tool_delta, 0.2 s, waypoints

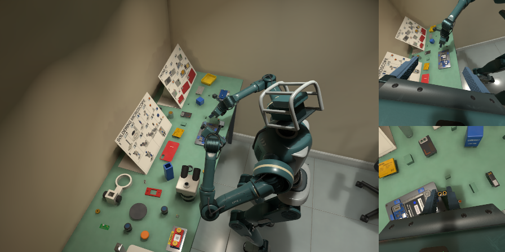R 116 1371 1344, -47 84 29, 52 0 85, 24. L 95 1079 943, 10 52 85, 76 51 -41, 110. Base. Camera 1451, -2 74 67, 100 3 0

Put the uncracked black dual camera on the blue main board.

R493446501505500492494 L500500500 B500500500
